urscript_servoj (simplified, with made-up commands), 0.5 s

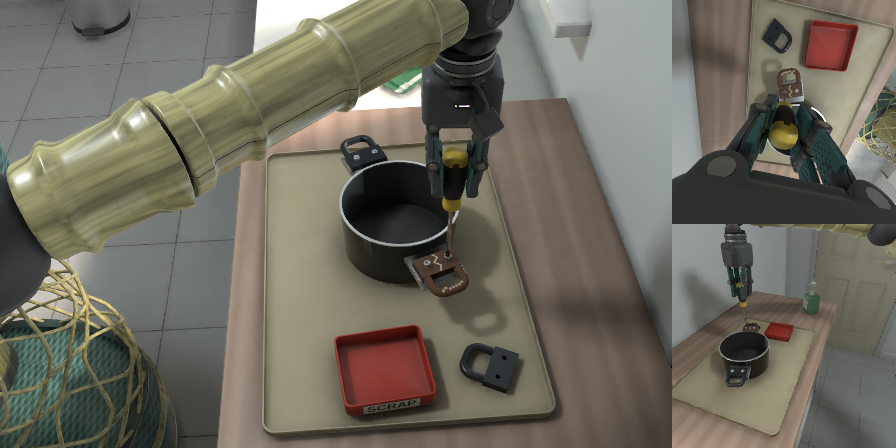R joints 122 20 69 70 120 92 -49, 861 -45 236, 1 -1 -100, -100 -8 -1, 27. Torso joints 434. Camera 845 -688 836, -13 67 -73, 99 14 -5
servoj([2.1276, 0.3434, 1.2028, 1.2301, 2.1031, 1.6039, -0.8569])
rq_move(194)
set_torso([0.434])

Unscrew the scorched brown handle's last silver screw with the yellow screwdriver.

servoj([2.0504, 0.3686, 1.3392, 1.2346, 2.0061, 1.6733, -1.8789])
rq_move(215)
